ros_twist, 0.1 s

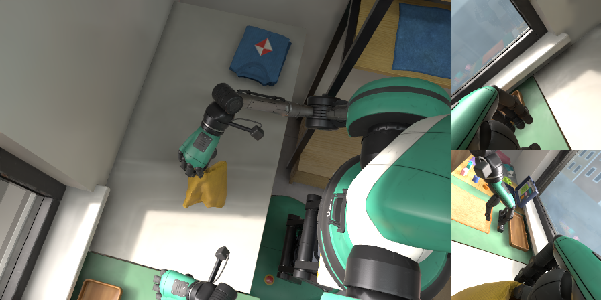R 405 -56 271, 9 23 -97, 35 90 25, 0, tips 16 36 125, 21 50 125, 4 49 126, -12 47 122, -27 49 109. L 405 215 161, 13 0 -99, -99 1 -13, 28, tips 15 -25 124, 21 -68 126, 4 -68 125, -12 -69 122, -27 -70 110. Base. Camera 277 183 1199, 8 -32 -94, -97 -24 0

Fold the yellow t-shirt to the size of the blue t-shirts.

right_twist: {linear: {x: 0.000, y: 0.000, z: 0.000}, angular: {x: 0.00, y: 0.00, z: 0.00}}
right_gripper: {position: 0.000}
right_thumb: {thumb_x: 0.000, thumb_y: 0.000, thumb_z: 0.000}
right_index: {index_x: 0.000, index_y: 0.000, index_z: 0.000}
right_middle: {middle_x: 0.000, middle_y: 0.000, middle_z: 0.000}
right_ring: {ring_x: 0.000, ring_y: 0.000, ring_z: 0.000}
right_little: {little_x: 0.000, little_y: 0.000, little_z: 0.000}
left_twist: {linear: {x: 0.000, y: 0.000, z: 0.000}, angular: {x: 0.00, y: 0.00, z: 0.00}}
left_gripper: {position: 0.028}
left_thumb: {thumb_x: 0.000, thumb_y: 0.000, thumb_z: 0.000}
left_index: {index_x: 0.000, index_y: 0.000, index_z: 0.000}
left_middle: {middle_x: 0.000, middle_y: 0.000, middle_z: 0.000}
left_ring: {ring_x: 0.000, ring_y: 0.000, ring_z: 0.000}
left_little: {little_x: 0.000, little_y: 0.000, little_z: 0.000}
cmd_vel: {linear: {x: 0.042, y: -0.020}, angular: {z: 0.00}}
